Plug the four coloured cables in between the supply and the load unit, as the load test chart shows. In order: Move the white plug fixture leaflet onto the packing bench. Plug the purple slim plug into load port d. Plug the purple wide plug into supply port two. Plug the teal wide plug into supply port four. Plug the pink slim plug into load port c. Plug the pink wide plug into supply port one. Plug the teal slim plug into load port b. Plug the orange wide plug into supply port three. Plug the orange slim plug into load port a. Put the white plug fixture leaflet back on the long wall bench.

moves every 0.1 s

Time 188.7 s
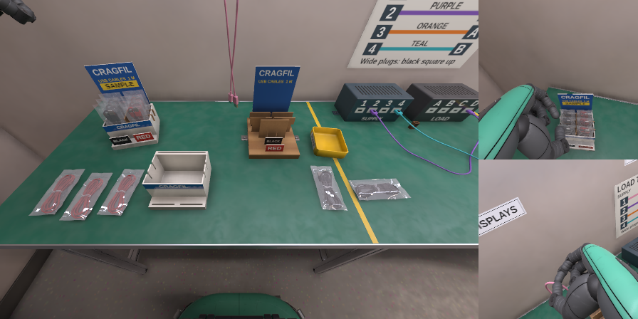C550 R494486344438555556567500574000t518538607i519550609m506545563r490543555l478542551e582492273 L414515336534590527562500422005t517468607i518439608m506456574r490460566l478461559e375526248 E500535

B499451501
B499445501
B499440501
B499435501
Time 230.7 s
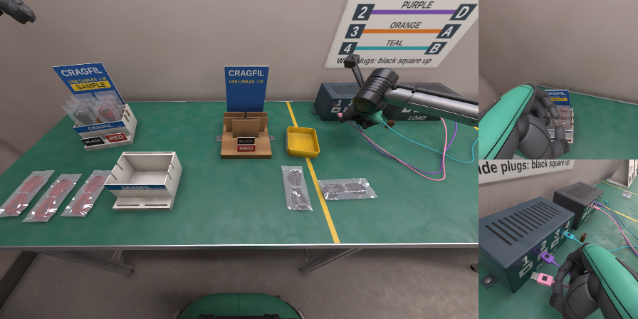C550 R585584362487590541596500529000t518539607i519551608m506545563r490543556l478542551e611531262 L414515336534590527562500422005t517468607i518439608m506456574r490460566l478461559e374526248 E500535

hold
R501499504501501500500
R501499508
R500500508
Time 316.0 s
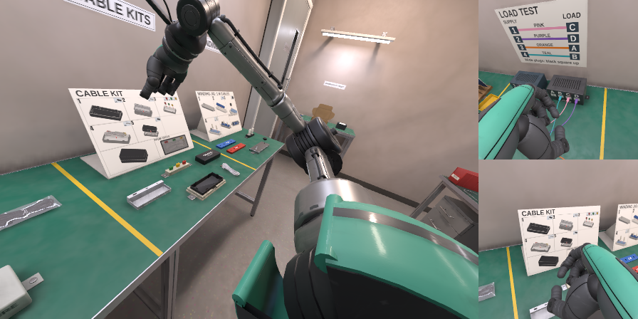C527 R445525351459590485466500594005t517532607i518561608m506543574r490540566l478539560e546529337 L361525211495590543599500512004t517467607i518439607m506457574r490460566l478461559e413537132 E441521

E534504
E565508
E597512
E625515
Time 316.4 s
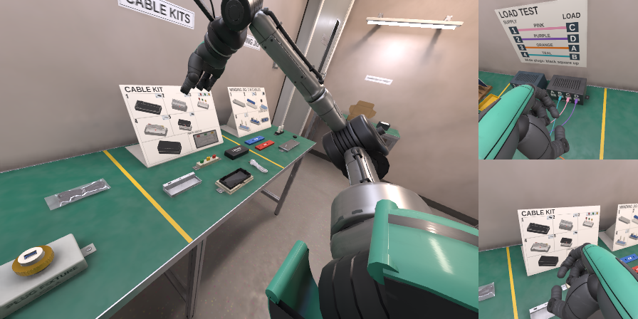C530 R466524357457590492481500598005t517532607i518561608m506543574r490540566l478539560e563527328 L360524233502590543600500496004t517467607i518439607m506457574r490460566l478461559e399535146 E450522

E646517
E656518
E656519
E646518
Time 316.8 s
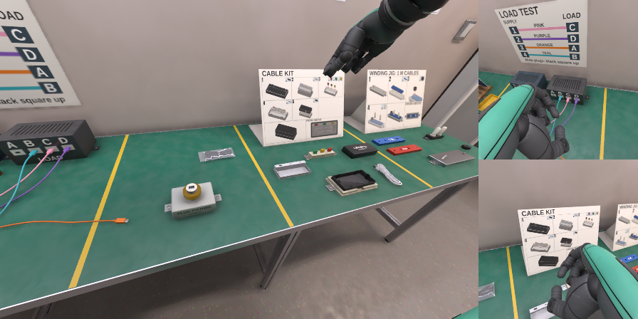C540 R557519348462590521547500588005t517532607i518561608m506543574r490540566l478539560e614523264 L396519317528590532575500434004t517467607i518439607m506457574r490460566l478461559e373531226 E489526

E626515
E597511
E562507
hold
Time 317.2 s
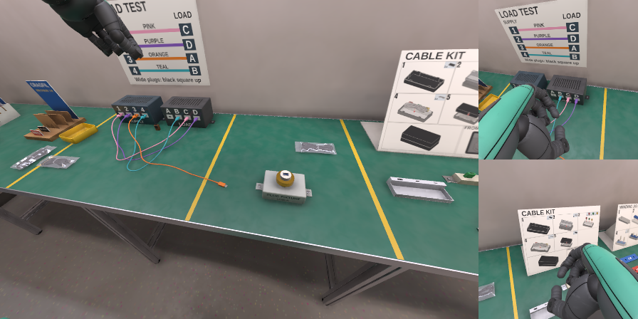C543 R604517312474590535579500561005t517532607i518561608m506543574r490540566l478539560e621521212 L445517351539590518541500409004t517467607i518439607m506457574r490460566l478461559e385529277 E514529

hold
hold
hold
hold
hold
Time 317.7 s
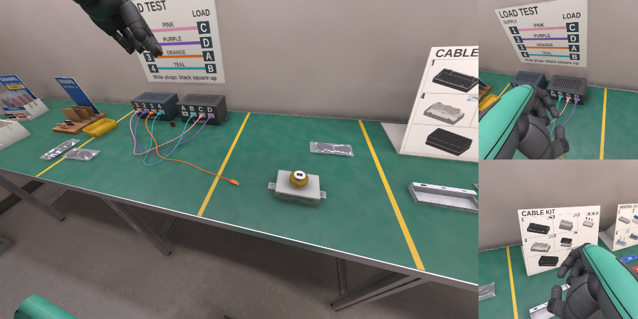C543 R610517304476590536583500555005t517532607i518561608m506543574r490540566l478539560e620521203 L454517354540590515535500406004t517467607i518439607m506457574r490460566l478461559e389529285 E518530

L502505498500502500500t500502500i499498501
L504512496500504500500t500505500i499496500
L507522493500508500500i499496500
L510531491500512499500
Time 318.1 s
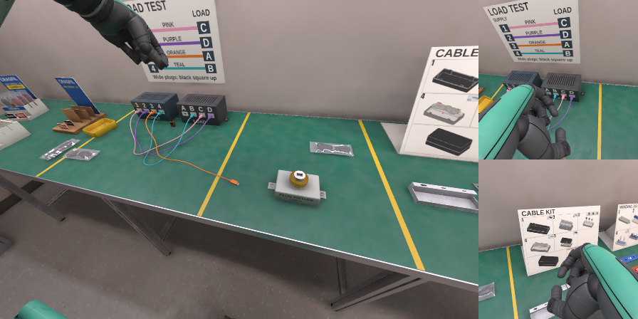C543 R610517304476590536583500555005t517532607i518561608m506543574r490540566l478539560e620521203 L456524352541590512527500404010t517471607i518435608m506457574r490460566l478461559e387531282 E518530

L513540491500515499500
L515546491500517499500
L517549493500518499500
L518549494500518499500
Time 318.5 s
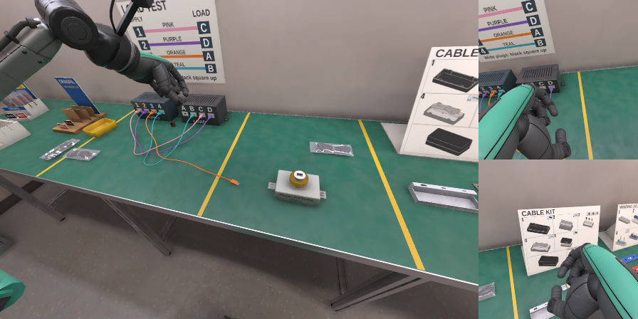C543 R610517304476590536583500555005t517532607i518561608m506543574r490540566l478539560e620521204 L463544349544590501503500400011t517472607i517434608m506457574r490460566l478461559e381533274 E518530

L518549494500518499500
L517549493500518498500
L516549491500518498500
L516549487500517499500
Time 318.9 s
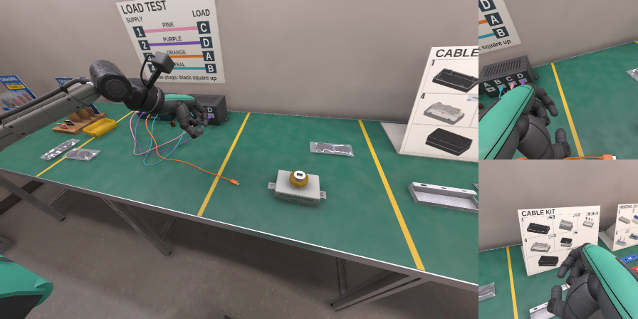C543 R610517304476590536583500555005t517532607i518561608m506543574r490540566l478539560e620521203 L470564345544589489477500403011t517472607i517434608m506457574r490460566l478461559e379535271 E518530

L515547482500517499500
L514544479500517499500
L512538478499515499500
L511531479499513499500
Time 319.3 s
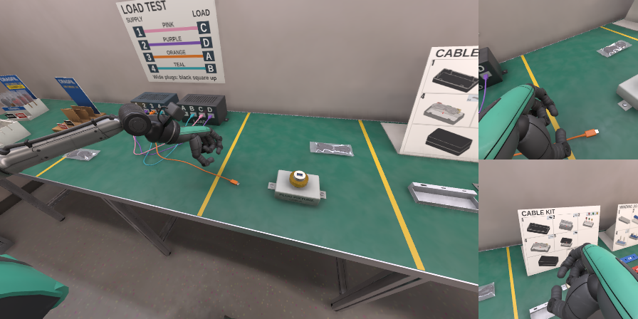C543 R610517304476590536583500555005t517532607i518561608m506543574r490540566l478539560e620521203 L475580337542589480457500410011t517472607i517434608m506457574r490460566l478461559e378538270 E518530

L508523484500509499500
L505515490500506499500
L503507495
L501502498500501500500
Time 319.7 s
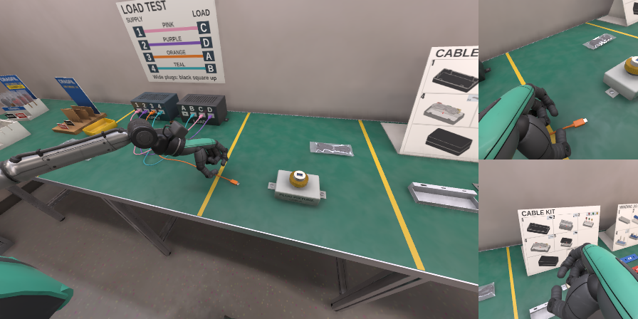C543 R610517304476590536583500555005t517532607i518561608m506543574r490540566l478539560e620521203 L478587332540588476449500414011t517472607i517434608m506457574r490460566l478461559e378539270 E518530

hold
hold
L504503498
L508508497
L510513496
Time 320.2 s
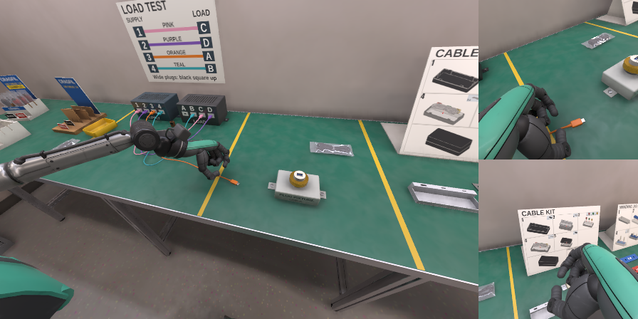C543 R610517304476590536583500555005t517532607i518561608m506543574r490540566l478539560e620521204 L479588331540588476448500414011t517472607i517434608m506457574r490460566l478461559e379540271 E518530

L510515496
L507515496
L503513498e502501503
L500511500
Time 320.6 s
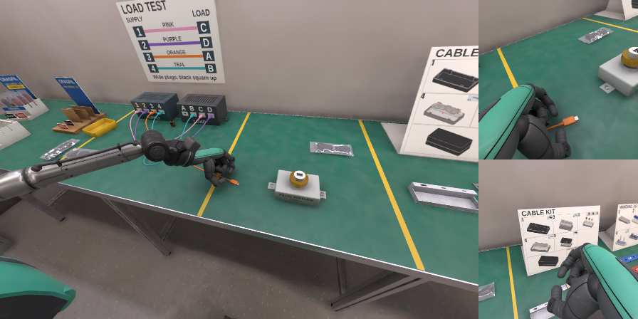C543 R610517304476590536583500555005t517532607i518561608m506543574r490540566l478539560e620521203 L482595330540588476448500414011t517472607i517434608m506457574r490460566l478461559e380543272 E518530

L499510500
L499509500
L500506500
L500503500
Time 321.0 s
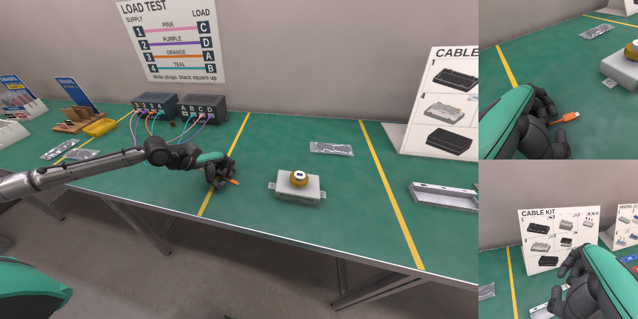C543 R610517304476590536583500555005t517532607i518561608m506543574r490540566l478539560e620521203 L482599330540588476448500414011t518472606i518435608m506457574r490460566l478461559e380543273 E518530

hold
hold
Lt500495500i501505500
hold
hold
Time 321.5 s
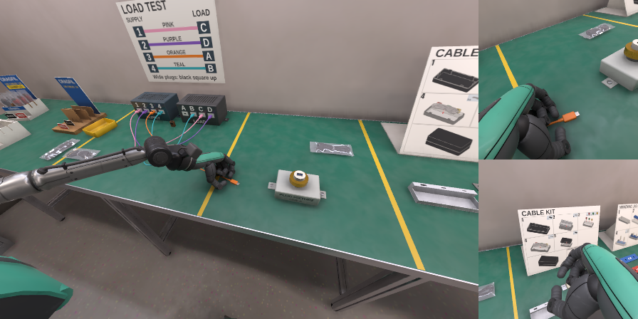C543 R610517304476590536583500555005t517532607i518561608m506543574r490540566l478539560e620521204 L482599330540588476448500414006t518468606i518438608m506457574r490460566l478461559e380543273 E518530

Li500505500
Li500505500
Lt499498500
Lt499497500i500505500
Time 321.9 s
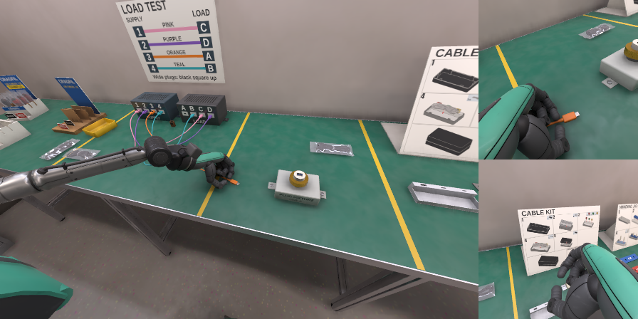C543 R610517304476590536583500555005t517532607i518561608m506543574r490540566l478539560e620521204 L482599330540588476448500414001t518466606i519443608m506457574r490460566l478461559e380543273 E518530

Lt499496500i500505500
hold
Lt500497500i501505500
Lt500497500i501505499
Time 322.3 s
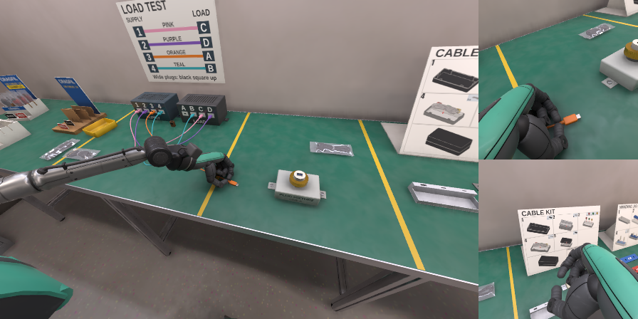C543 R610517304476590536583500555005t517532607i518561608m506543574r490540566l478539560e620521204 L482599330540588476448500414000t518463606i519448608m506457574r490460566l478461559e380543273 E518530

hold
Lt500496500i501504499
Li500504499
hold
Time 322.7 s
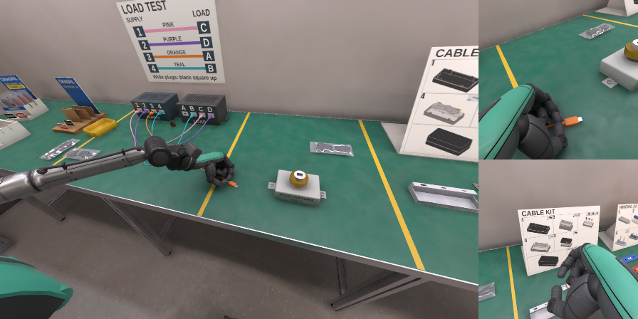C543 R610517304476590536583500555005t517532607i518561608m506543574r490540566l478539560e620521204 L482599330540588476448500414000t518462607i519449609m506457574r490460566l478461559e380543273 E518530

Lt500493496i501507495m500500499r500500499l501500499
Lt502486491i503513489m500500497r500500497l501500497
Lt503480486i505518484
L500500500i504518485m500500497r500500497
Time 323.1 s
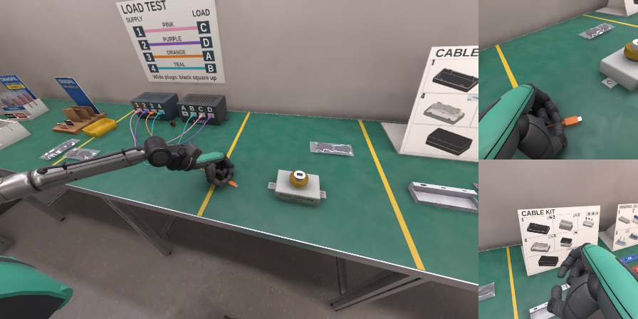C543 R610517304476590536583500555005t517532607i518561608m506543574r490540566l478539560e620521204 L482599330540588476448500414000t518461606i519450608m506457571r490460563l479461557e380543273 E518530

L500497500m500500497r500500497l501499498
L500491500m500500497l501499498
L500482499t502483489i504516487m500500497r500500497l501499498
L500478499t502487492i503513491m500500497r500499497l500500498
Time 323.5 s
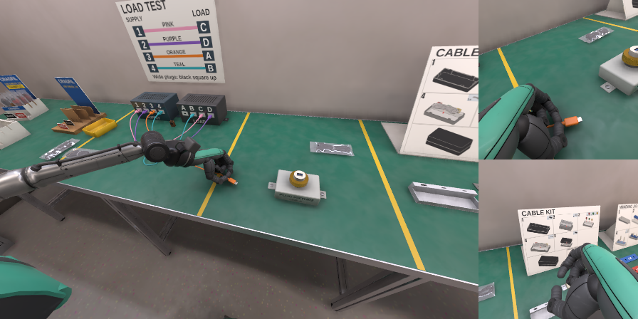C543 R610517304476590536583500555005t517532607i518561608m506543574r490540566l478539560e620521203 L482594330540588476448500414000t518461606i519450608m506457568r490460560l479460554e380542272 E518530

L500480500t501491495i502509494m500500497l500500498
L500486500m500500497r500499497l500500498
L500493500m500500497l500499498
Lr500499498
